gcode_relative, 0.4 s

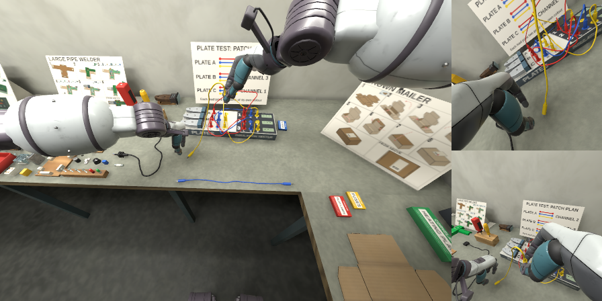R 652 15 1100, -5 50 -87, 100 9 -1, 0, tips 22 43 153, 24 70 155, 9 56 79. L 648 221 840, -8 4 -100, -100 2 8, 14, tips 22 -34 153, 23 -82 154, 9 -54 93. Base. Camera 222 3 1352, 63 3 -78, 4 -100 0

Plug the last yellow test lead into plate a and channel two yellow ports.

T1 G91 G1 X0.0 Y0.1 Z4.7 A0.0 B0.0 C0.0 S0.2
T2 G91 G1 X-5.2 Y-14.4 Z-9.4 A2.6 B2.8 C15.8 S14.0
